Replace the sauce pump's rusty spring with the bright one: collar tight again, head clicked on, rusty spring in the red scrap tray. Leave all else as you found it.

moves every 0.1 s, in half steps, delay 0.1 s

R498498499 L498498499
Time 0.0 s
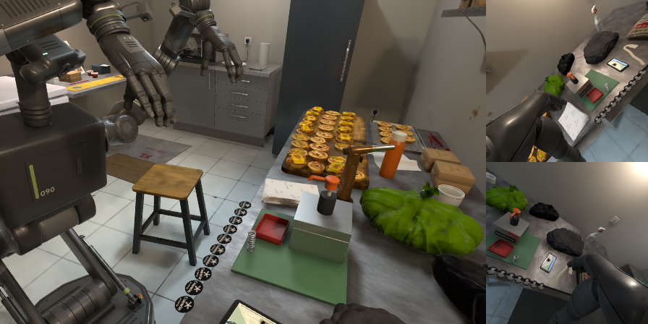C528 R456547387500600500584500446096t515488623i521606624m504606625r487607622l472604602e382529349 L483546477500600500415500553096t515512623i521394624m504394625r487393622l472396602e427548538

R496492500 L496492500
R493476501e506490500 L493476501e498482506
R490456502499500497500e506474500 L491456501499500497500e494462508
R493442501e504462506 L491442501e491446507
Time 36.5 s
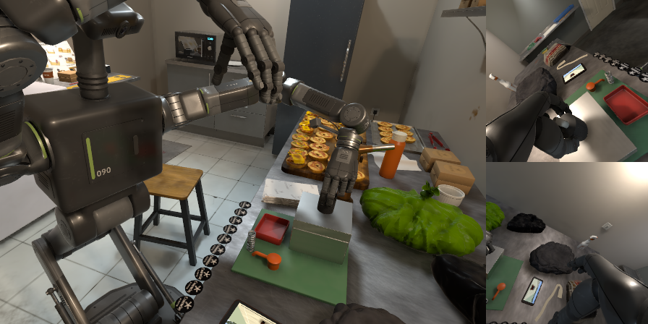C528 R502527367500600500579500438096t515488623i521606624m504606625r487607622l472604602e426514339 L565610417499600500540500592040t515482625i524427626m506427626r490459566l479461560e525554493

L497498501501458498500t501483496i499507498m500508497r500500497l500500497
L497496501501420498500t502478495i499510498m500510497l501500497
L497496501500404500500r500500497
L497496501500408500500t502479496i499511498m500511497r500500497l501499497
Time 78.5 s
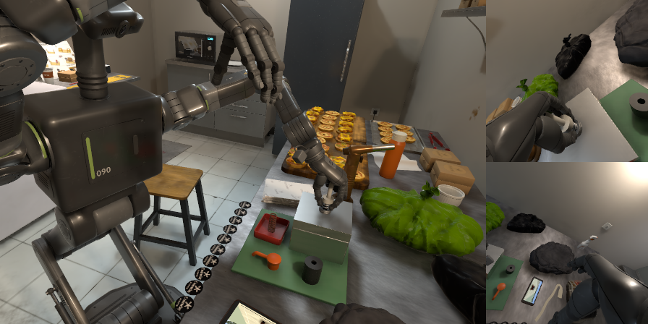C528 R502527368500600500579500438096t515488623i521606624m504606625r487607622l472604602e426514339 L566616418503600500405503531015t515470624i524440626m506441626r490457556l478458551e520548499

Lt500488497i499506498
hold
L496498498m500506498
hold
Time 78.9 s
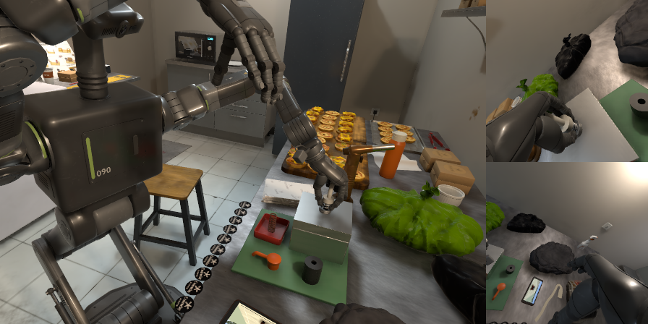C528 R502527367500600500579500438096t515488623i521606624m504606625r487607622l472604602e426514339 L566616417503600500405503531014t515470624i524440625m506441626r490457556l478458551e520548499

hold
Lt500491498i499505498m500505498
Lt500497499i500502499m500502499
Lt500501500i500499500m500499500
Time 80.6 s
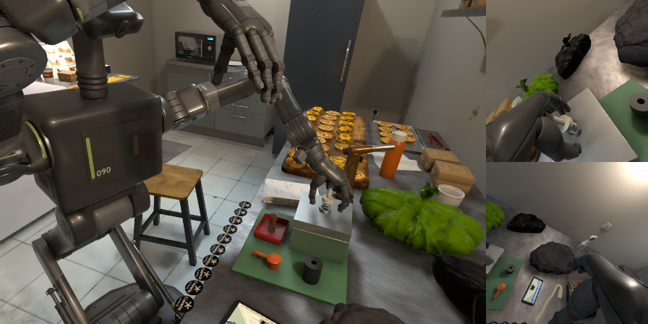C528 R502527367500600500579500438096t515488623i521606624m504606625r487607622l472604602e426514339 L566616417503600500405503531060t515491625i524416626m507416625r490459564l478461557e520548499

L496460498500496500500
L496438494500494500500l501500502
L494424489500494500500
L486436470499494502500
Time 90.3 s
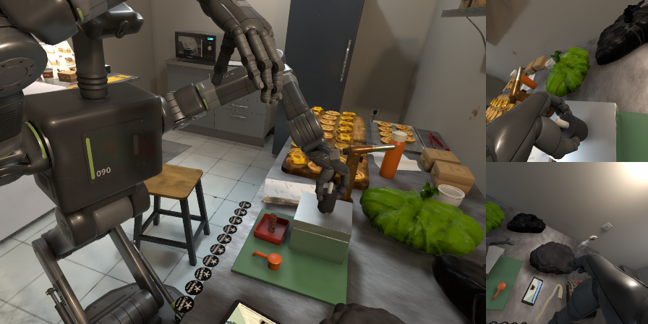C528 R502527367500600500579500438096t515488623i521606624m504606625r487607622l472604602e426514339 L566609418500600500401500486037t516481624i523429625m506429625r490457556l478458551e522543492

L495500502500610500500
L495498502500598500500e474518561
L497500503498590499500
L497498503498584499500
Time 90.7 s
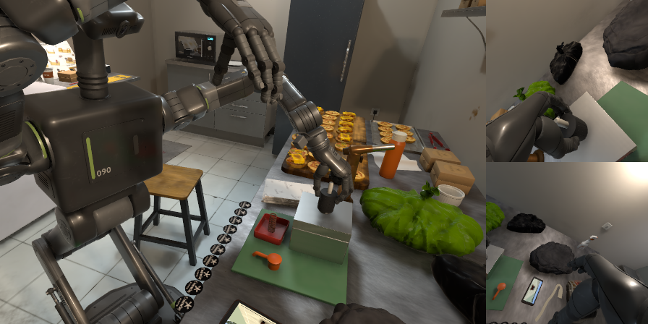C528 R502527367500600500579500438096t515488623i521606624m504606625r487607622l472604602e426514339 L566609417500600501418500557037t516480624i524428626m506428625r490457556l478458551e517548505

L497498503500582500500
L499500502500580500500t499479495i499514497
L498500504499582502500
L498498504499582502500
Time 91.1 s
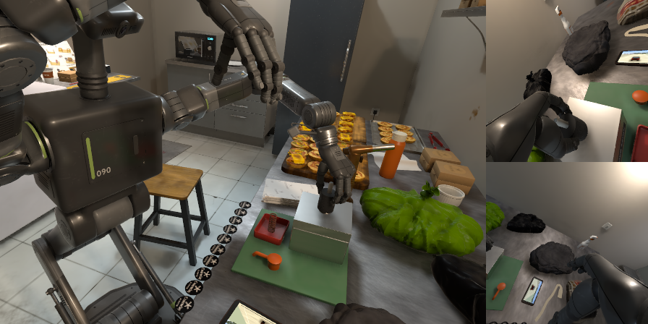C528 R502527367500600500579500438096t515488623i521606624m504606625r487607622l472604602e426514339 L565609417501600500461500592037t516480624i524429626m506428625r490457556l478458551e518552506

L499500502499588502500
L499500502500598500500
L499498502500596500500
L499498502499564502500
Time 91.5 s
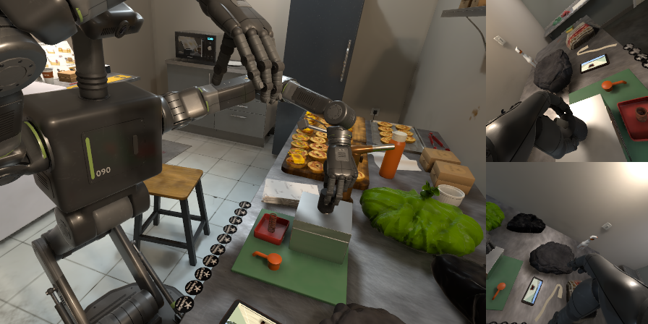C528 R502527367500600500579500438096t515488623i521606624m504606625r487607622l472604602e426514339 L565609417501600500522500598037t515480624i525429626m506428625r490457556l478458551e524554496

L499498502499528502500
hold
hold
Lt500480496m500512497
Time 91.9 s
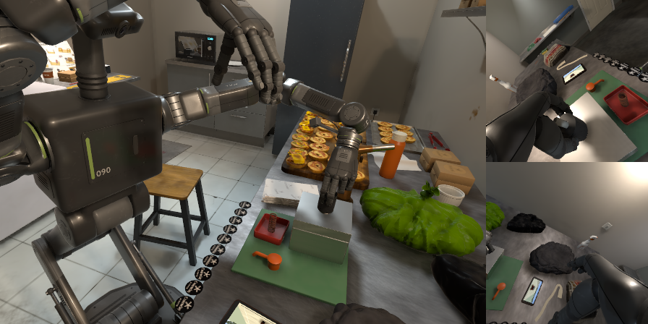C528 R502527367500600500579500438096t515488623i521606624m504606625r487607622l472604602e426514339 L565609417500600499541501591037t515480624i525429626m506428625r490457556l478458551e525555493

L498496499t500490499i499506499m500506499
Lt501500500i500499500m499500500
Lt500501500m500499500
L498496499502492501500t500501500i500498500m500498500
L498496499502456501500t500502500i500498500m500498500
L497496501501418498500t500503500i500497500m500497500e468480560
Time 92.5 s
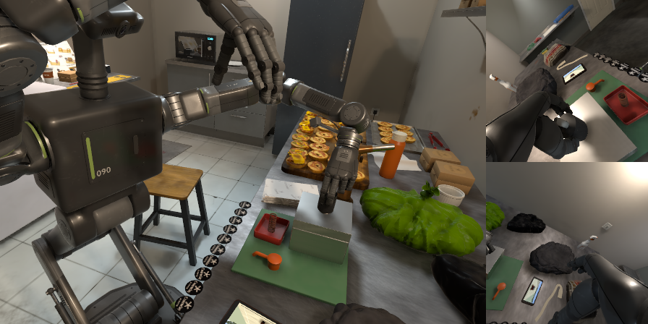C528 R502527367500600500579500438096t515488623i521606624m504606625r487607622l472604602e426514339 L565609417500600500537500593042t515483625i525426626m506426626r490457556l478458551e524554495

L495496502498404499500t500507500i499491500m500493500r500501502l500500502
L496494500498408499500t500505500r500502506l501502505
L496496498500414500500t500503500i499495500r500502504l501504505
L497496497500420500500r500502506l500501504
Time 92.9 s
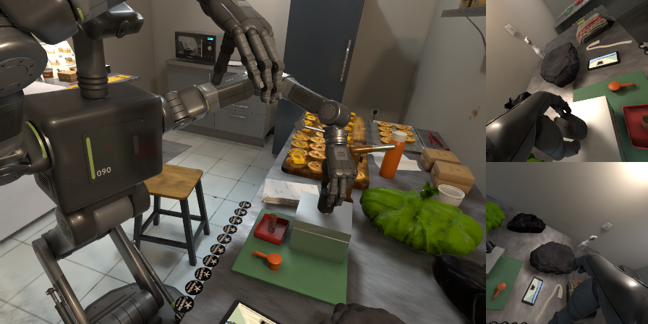C528 R501527368500600500579500438096t515488623i521606624m504606625r487607622l472604602e426514339 L565609418500600500475500597055t515488625i524418626m506419626r490458559l478459554e518549505

L497496497500422500500i500501500r500501505l500500502e485460500
L498496499500424500500r500501505l500500502
L498498499500424500500r500500502l500500502
L498498499500422500500t500499500r500500501e503472471
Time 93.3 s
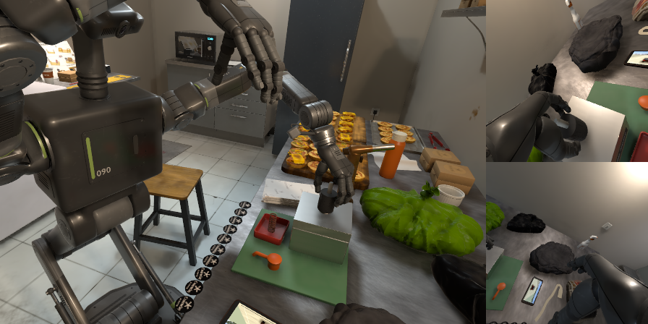C528 R502527367500600500579500438096t515488623i521606624m504606625r487607622l472604602e426514339 L565609417500600500430500571055t515488625i524418626m506418626r490460565l478460557e515540502

L498498499500418500500l500500501e517500470
L500498500500408500500e522496453
L500496500500392500500
L497496497501384498500l501500501
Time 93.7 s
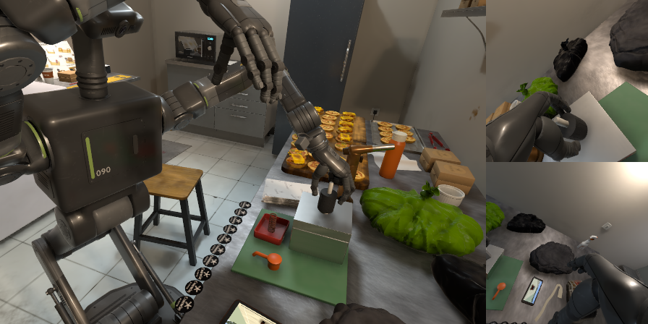C528 R502527368500600500579500438096t515488623i521606624m504606625r487607622l472604602e426514339 L566609418499600500402499519054t515488625i524418626m506418626r490460566l478460559e519536492

L497496497501380498500e518470384
L497496497500378500500e524500391
L497498501500376500500
L497498501499378502500l500501500
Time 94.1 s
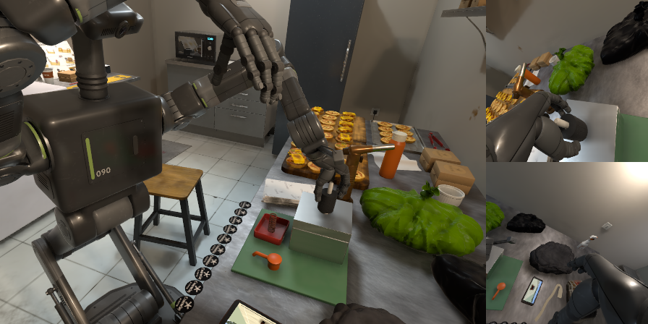C528 R502527367500600500579500438096t515488623i521606624m504606625r487607622l472604602e426514339 L566609417500600499420500440054t515488625i524418626m506418626r490460566l479460559e522534471

L496498500502380501500e517532414
L494498498502412501500
L494500498502458501500e510528480
hold
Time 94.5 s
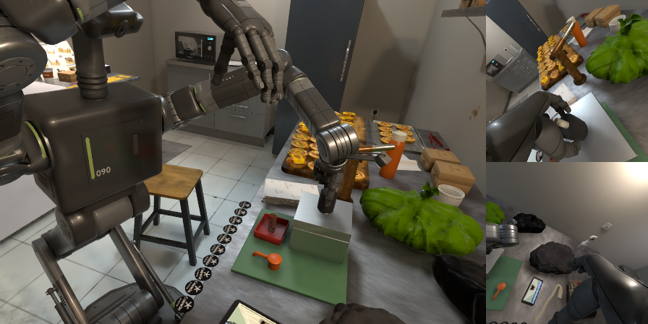C528 R502527367500600500579500438096t515488623i521606624m504606625r487607622l472604602e426514339 L566609417500600501477501403054t515488625i524418626m506418626r490460566l479461559e525539458

hold
L497496501
Lt500496500i500504500m500505500
Lt500495500i500505500
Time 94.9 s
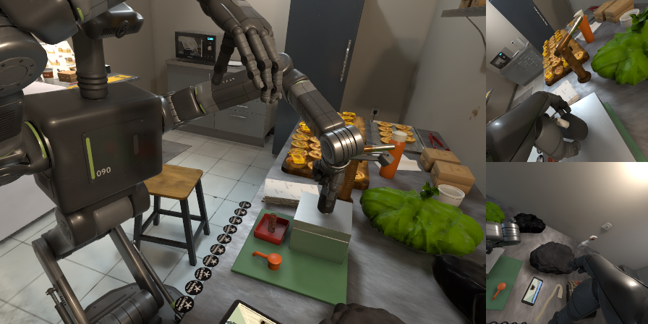C528 R502527368500600500579500438096t515488623i521606624m504606625r487607622l472604602e426514339 L565609418500600500478500402054t515488625i524419626m506418626r490460566l479461559e525539459

L498500499i500505500m500506500
Lt500496500i500506500m500506500
Lt500496500i500506500m500506500
Lt500496500i500507500m500506500
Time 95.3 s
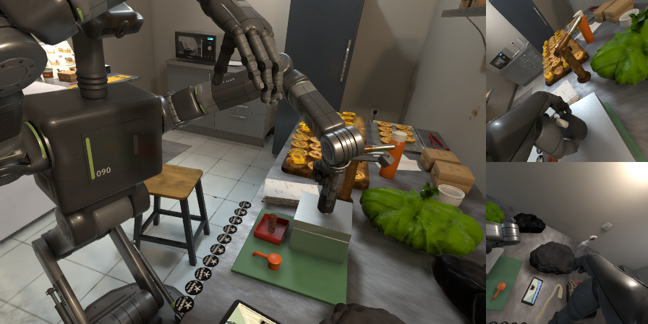C528 R502527367500600500579500438096t515488623i521606624m504606625r487607622l472604602e426514339 L565609418500600501478501402041t515482625i524426626m506426626r490460566l479461559e525539459

Lt500498499i500502499m500502499
Lt501490498i499505499m500505498r500500499l500499499
L496496498498514499500t501481496i499509498m500508497r500500497l501500497
L498496499498556499500t502478495i498511497m500511496
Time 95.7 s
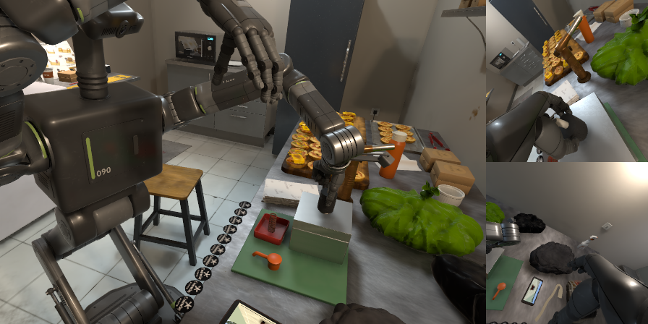C528 R502527367500600500579500438096t515488623i521606624m504606625r487607622l472604602e426514339 L565610418500600500475500403039t515481624i524427626m506427626r490460565l479461558e525539459

L498496499500596500500r500500497l501499497
L498496499500616500500t502478495i499513497m500512496r500500497l501500497
L498496499500618500500i499512498
L498496499498620499500t501478495r500500497l500500498
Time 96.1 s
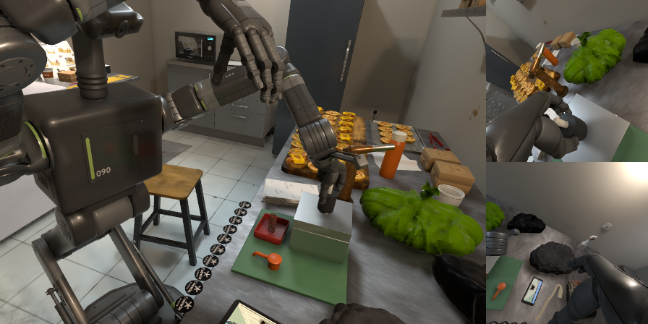C528 R502527368500600500579500438096t515488623i521606624m504606625r487607622l472604602e426514339 L566610418500600500417500444037t516481624i524428625m506428625r490460561l479461555e523536475

L496496498498620499500
L496496498500622500500m500511497r500499497l500500498e481546618
L496496498500616500500
L496496498500604500500l500499498e478538579
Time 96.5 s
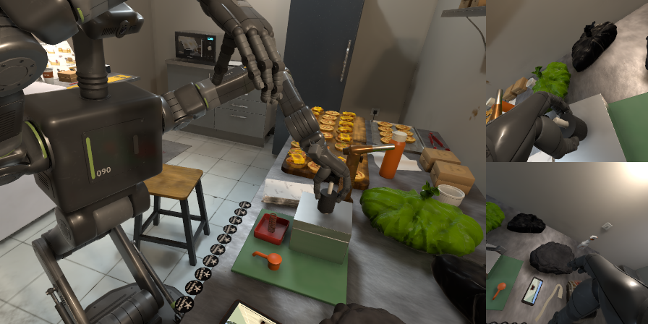C528 R502527368500600500579500438096t515488623i521606624m504606625r487607622l472604602e426514339 L566610417499600500403499524037t516481624i524428626m506428625r491459558l479461553e520544498

L496496500498592499500r499499498e477510551
L496496498498586499500
L496496498498582499500
L498496499500578500500r500498499l500499499
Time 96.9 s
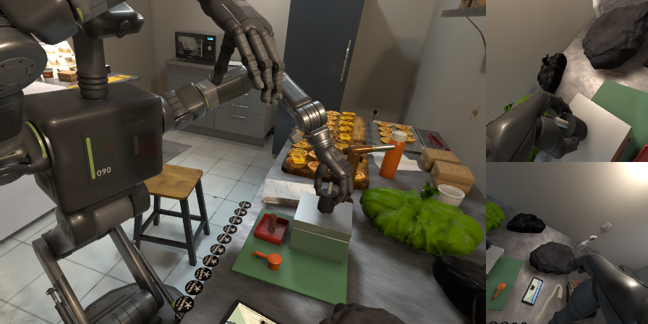C528 R502527367500600500579500438096t515488623i521606624m504606625r487607622l472604602e426514339 L565610417500600500433500575037t515481624i524428626m506428625r490459556l479459551e517547505

L497496501500580500500
L497496501501582498500
L496496500499584497500
L496496500500588500500
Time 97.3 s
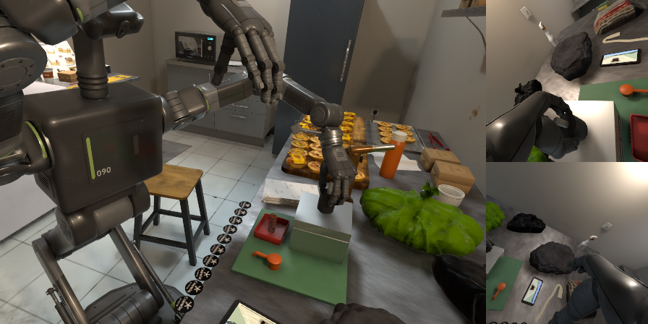C528 R502527367500600500579500438096t515488623i521606624m504606625r487607622l472604602e426514339 L566610417500600500490500599037t516480624i524428626m506428625r490457556l478458551e519552504

L497496501500598500500
L496496498500594500500
L496496498498560499500
L496496498500524500500
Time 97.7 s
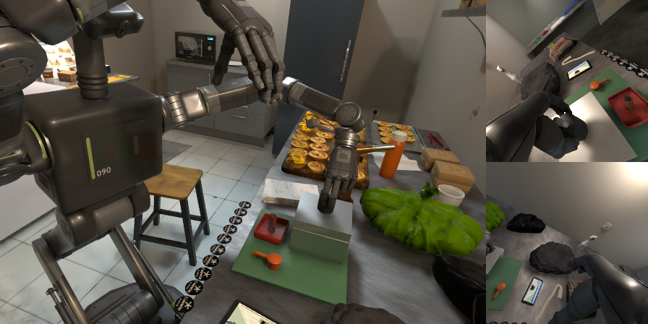C528 R502527367500600500579500438096t515488623i521606624m504606625r487607622l472604602e426514339 L566610417500600499540501592037t516480624i524428626m506428626r490457556l478458551e525554493

hold
Lt499478495
Lt499480496i499511498m500510497
Lt499491499i499505499m500504499
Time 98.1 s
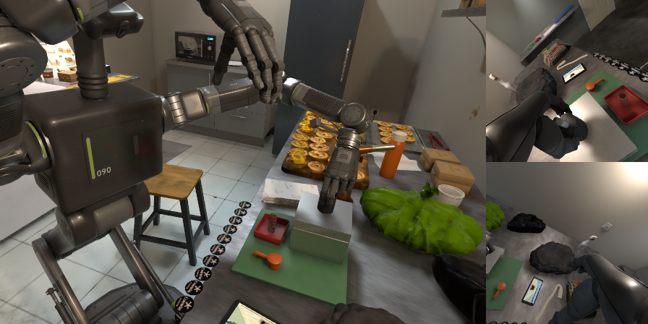C528 R502527368500600500579500438096t515488623i521606624m504606625r487607622l472604602e426514339 L566610417500600500540500591037t516481624i524428626m506428626r490457556l478458551e525554492

L497494501t501500500i500499500m500499500
Lt501501500
Lt500501500i500498500m500498500
L496496500500470500500t500502500i500498500m500498500
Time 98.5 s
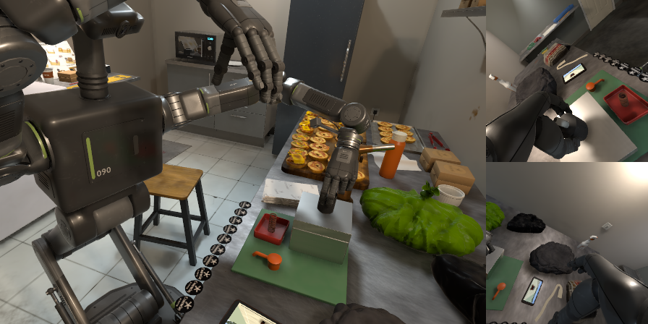C528 R502527367500600500579500438096t515488623i521606624m504606625r487607622l472604602e426514339 L566610417500600500541500591042t517483625i525426626m506426626r490457556l478458551e525554492

L496496500501428498500t500504500i500496500m500496500
L496496500500406500500t499507500i500493500m500493500r500502504l500501503
L496496500498408499500t499504500i499494500
L496496498500416500500r500502507l501502506
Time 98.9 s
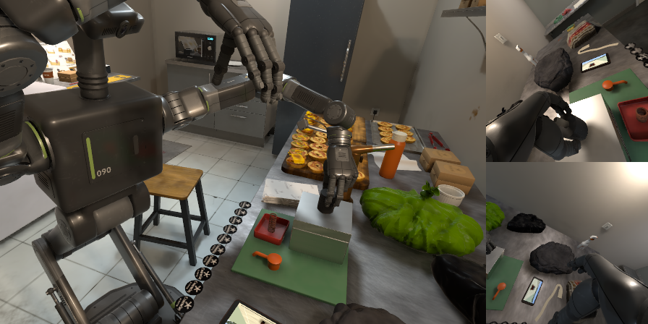C528 R502527368500600500579500438096t515488623i521606624m504606625r487607622l472604602e426514339 L565609418500600500488500599053t516488625i524419626m507420626r490459558l478459553e519552503

L497496497500420500500l500501503
L499496497500422500500r500500504
L498498499500424500500r500500502l500500502
L497496501500424500500r500500502
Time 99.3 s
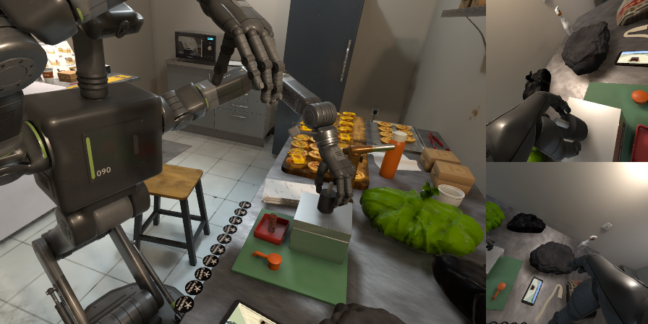C528 R502527367500600500579500438096t515488623i521606624m504606625r487607622l472604602e426514339 L566609417500600500438500579055t515488625i523418626m506419626r490459564l478460556e516544504

L496498500500422500500r500500502e501472477
L498498499500420500500l501500502e513496475
L498498499500412500500e522504464
L500496500500398500500
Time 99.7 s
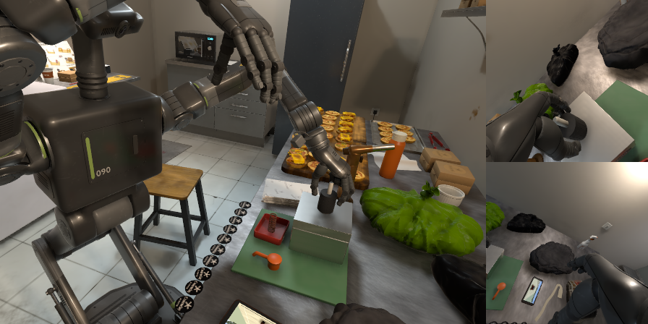C528 R502527368500600500579500438096t515488623i521606624m504606625r487607622l472604602e426514339 L565610418499600500406499534055t515488625i523418626m506419626r490459566l479461559e518540499

L499496497500386500500
L497496497501380498500
L497496497501380498500e519480382
L498498499500378500500e523508395
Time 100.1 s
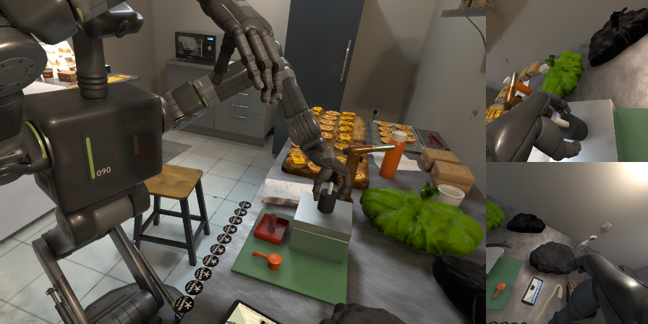C528 R502527367500600500579500438096t515488623i521606624m504606625r487607622l472604602e426514339 L566609417501600500410501457055t515488625i523418626m506419626r490459566l479461559e521533478

L497500501501378503500
L497498501501380503500e518528406
L494496498500398500500
L494498500500442500500e510524465
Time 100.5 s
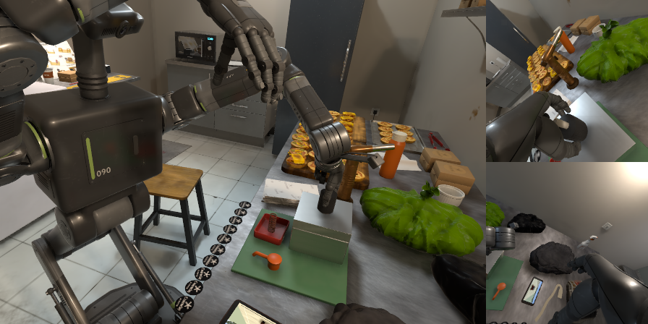C528 R502527367500600500579500438096t515488623i521606624m504606625r487607622l472604602e426514339 L566609417500600500469500405055t515488625i523418626m506419626r490459566l479461559e525538460

L496498500500478500500
hold
hold
Lt500498500i500502500m500502500
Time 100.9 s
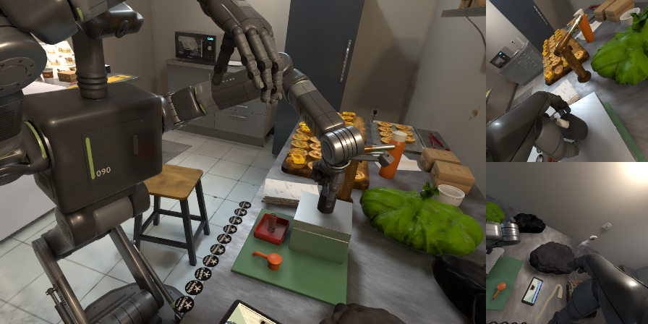C528 R502527368500600500579500438096t515488623i521606624m504606625r487607622l472604602e426514339 L565609418500600500479500402055t515488625i523418626m506419626r490459566l479461559e525539459

Lt500495500i500505500m500506500
hold
L498498499t499496500i500505500m500506500
Lt499496500i500506500m500506500
